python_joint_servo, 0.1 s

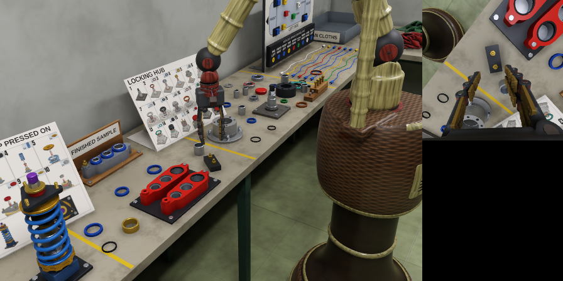R joints -49 23 30 95 1 32 78, 393 423 112, 0 1 -100, 49 87 1, 55. Torso joints 257. Base. Camera -621 1229 799, 69 -54 -48, -64 -77 -5
arm.servo_j([-0.857, 0.401, 0.515, 1.651, 0.015, 0.562, 1.361])
arm.gripper.move(0.055)
torso.move(0.257)
base.move(0.000, 0.000, 0.000)

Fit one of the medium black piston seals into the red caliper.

arm.servo_j([-0.814, 0.357, 0.537, 1.706, 0.011, 0.534, 1.156])
